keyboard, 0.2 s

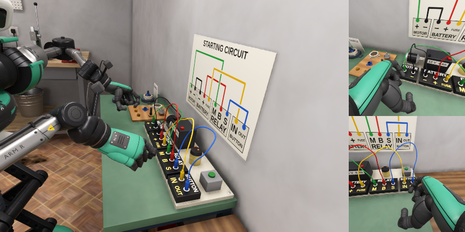R -75 347 480, 7 84 54, 99 0 -12, 26, tips 16 19 106, 16 75 108, 6 44 74, -10 40 66, -21 39 60. L -144 352 802, 45 81 -36, -62 -1 -78, 26, tips 16 -18 106, 16 -75 107, 7 -44 74, -10 -40 66, -21 -39 59. Base. Camera 482, 4 41 91, 100 -9 0

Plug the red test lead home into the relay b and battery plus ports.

esc
